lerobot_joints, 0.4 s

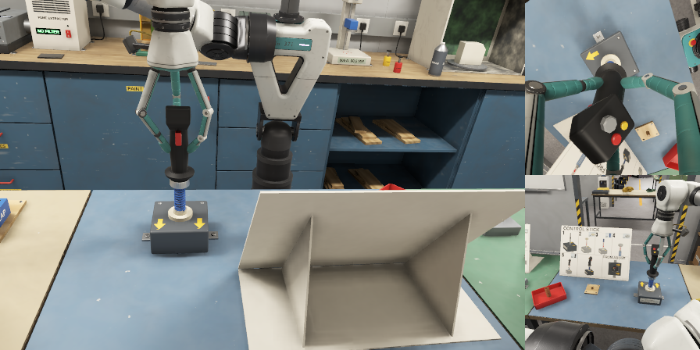R joints 134 52 -120 89 -66 92 86, 542 -274 208, 0 3 -100, -57 82 3, 29, tips 0 -20 197, 16 10 197, -19 12 198. Torso joints 292. Base. Camera 1225 -206 526, -87 12 -48, 9 99 8
{"j1.pos": 134.3, "j2.pos": 52.4, "j3.pos": -120.5, "j4.pos": 89.0, "j5.pos": -65.9, "j6.pos": 91.9, "j7.pos": 86.3, "grip.pos": 16, "thumb_x.pos": 0.0, "thumb_y.pos": -20.3, "thumb_z.pos": 197.4, "index_x.pos": 16.4, "index_y.pos": 9.5, "index_z.pos": 197.2, "middle_x.pos": -19.4, "middle_y.pos": 12.4, "middle_z.pos": 198.4, "t1.pos": 291.6, "forward.pos": 0.0, "left.pos": 0.0, "turn_left.pos": 0.0}

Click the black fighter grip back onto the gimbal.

{"j1.pos": 134.7, "j2.pos": 52.3, "j3.pos": -120.1, "j4.pos": 89.1, "j5.pos": -65.7, "j6.pos": 92.3, "j7.pos": 86.5, "grip.pos": 30, "thumb_x.pos": 0.0, "thumb_y.pos": 22.4, "thumb_z.pos": 178.4, "index_x.pos": -33.5, "index_y.pos": -18.7, "index_z.pos": 167.1, "middle_x.pos": 33.4, "middle_y.pos": -19.2, "middle_z.pos": 166.3, "t1.pos": 292.0, "forward.pos": 0.1, "left.pos": 0.0, "turn_left.pos": 0.0}
